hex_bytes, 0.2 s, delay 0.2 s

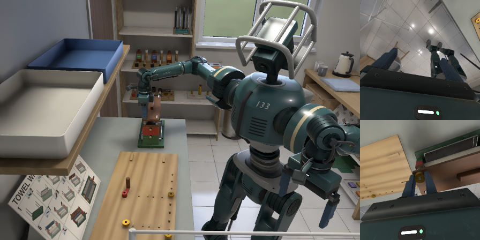R -147 693 1358, 0 100 0, 6 0 100, 24. L 322 517 554, 0 100 0, -53 0 85, 110. Base. Camera 887, 2 47 88, 100 -4 0

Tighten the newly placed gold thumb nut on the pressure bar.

7FC8008007FE7FBB69FFF800800800800800800000800800800
